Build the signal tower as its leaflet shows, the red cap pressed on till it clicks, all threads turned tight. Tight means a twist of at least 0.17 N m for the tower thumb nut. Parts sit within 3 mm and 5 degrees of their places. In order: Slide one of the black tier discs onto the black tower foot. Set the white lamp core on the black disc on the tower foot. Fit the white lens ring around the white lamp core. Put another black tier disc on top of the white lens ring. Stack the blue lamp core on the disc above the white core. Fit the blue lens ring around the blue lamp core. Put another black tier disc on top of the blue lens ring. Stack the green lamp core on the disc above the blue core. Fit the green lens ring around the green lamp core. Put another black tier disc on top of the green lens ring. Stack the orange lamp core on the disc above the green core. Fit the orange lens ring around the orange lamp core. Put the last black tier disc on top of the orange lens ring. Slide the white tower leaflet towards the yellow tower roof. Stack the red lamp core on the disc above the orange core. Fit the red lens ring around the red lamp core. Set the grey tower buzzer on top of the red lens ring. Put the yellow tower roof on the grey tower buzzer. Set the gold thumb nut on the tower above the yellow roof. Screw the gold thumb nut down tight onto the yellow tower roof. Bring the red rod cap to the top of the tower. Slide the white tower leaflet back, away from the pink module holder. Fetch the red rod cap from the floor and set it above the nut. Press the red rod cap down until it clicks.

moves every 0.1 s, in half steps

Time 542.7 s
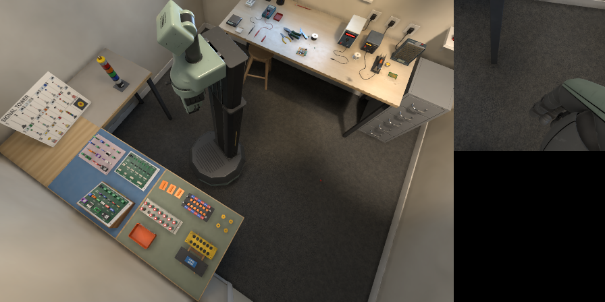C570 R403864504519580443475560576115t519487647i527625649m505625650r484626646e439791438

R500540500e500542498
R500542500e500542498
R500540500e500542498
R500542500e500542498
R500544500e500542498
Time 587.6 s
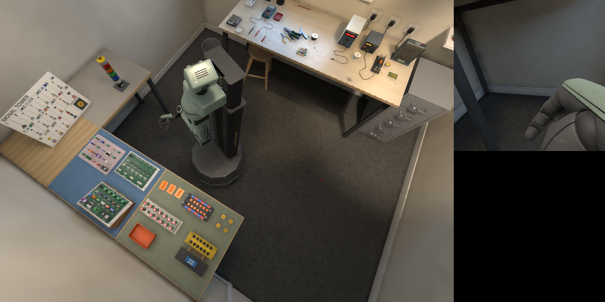C570 R357897449467571438412500547022t520527648i520584650m508552589r486549580e453850403

R500516500e500518500
R500522500e500526500
R500530500e500532500
R500538500e500538500
R500544500e500542500
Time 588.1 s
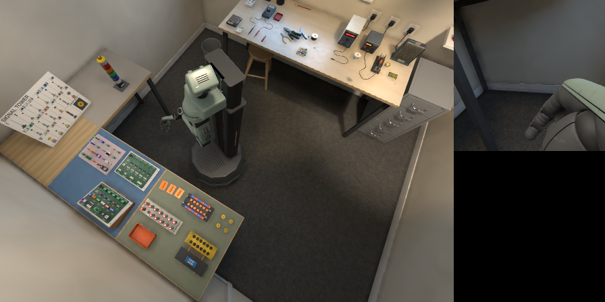C570 R357905449467571438412500547022t520527648i520584650m508552589r486549580e453858403

R500550500e500542500
R500550500e500540500
R500544500e500540500
R500540500e500540500
R500540500e500540500
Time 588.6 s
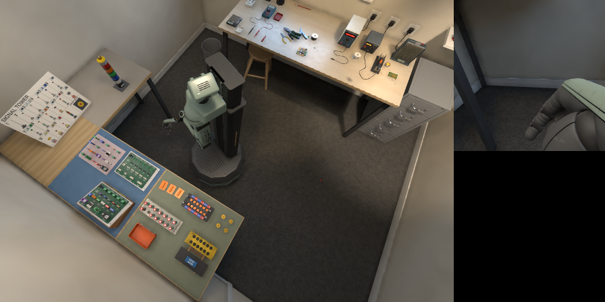C570 R357918449467571438412500547022t520527648i520584650m508552589r486549580e453869403

R500538500e501540498
R500538500e501540498
R500538500e501540498
R500542500e500540500
R500540500e500540500
